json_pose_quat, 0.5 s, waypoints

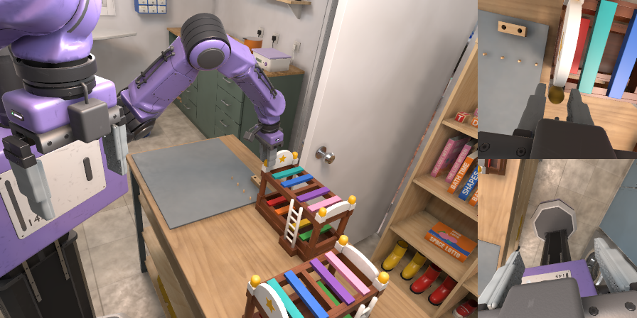R 348 -89 544, 0 0 -100, 0 -100 0, 94. L 337 579 227, 7 12 -99, 87 -48 0, 31. Base. Camera 644 -273 793, -37 76 -54, 87 49 10
{"right": {"position": [0.348, -0.089, 0.544], "rotation": [0.000, 1.000, -0.001, 0.000], "gripper": 0.094}, "left": {"position": [0.337, 0.579, 0.227], "rotation": [0.035, -0.859, -0.506, -0.063], "gripper": 0.031}, "base": [0.000, 0.000, 0.000]}

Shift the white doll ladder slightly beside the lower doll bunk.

{"right": {"position": [0.348, -0.090, 0.544]}, "left": {"position": [0.377, 0.547, 0.254], "rotation": [0.028, -0.860, -0.507, -0.052]}}
